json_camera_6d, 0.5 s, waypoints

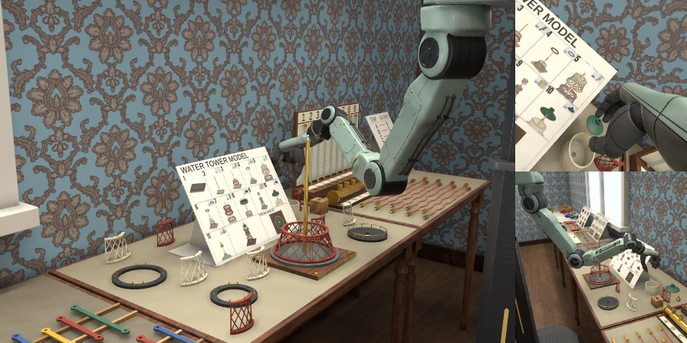R 100 10 1877, -15 93 32, -85 -29 44, 41, tips 19 26 149, 31 86 150, 8 86 150, -13 48 79. Base. Camera 1348, 1 -98 -22
{"arm": {"position": [0.100, 0.010, 1.877], "rotation": [-0.507, 0.211, -0.836, -0.850, -0.287, 0.442], "gripper": 0.041, "thumb": [0.019, 0.026, 0.149], "index": [0.031, 0.086, 0.150], "middle": [0.008, 0.086, 0.150], "ring": [-0.013, 0.048, 0.079]}, "base": [0.000, 0.000, 0.000]}

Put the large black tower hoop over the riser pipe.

{"arm": {"position": [0.099, 0.011, 1.878], "rotation": [-0.506, 0.214, -0.835, -0.849, -0.292, 0.440], "gripper": 0.042, "thumb": [0.019, 0.026, 0.149], "index": [0.031, 0.086, 0.150], "middle": [0.008, 0.086, 0.150], "ring": [-0.013, 0.048, 0.079]}, "base": [0.111, 0.000, 0.000]}
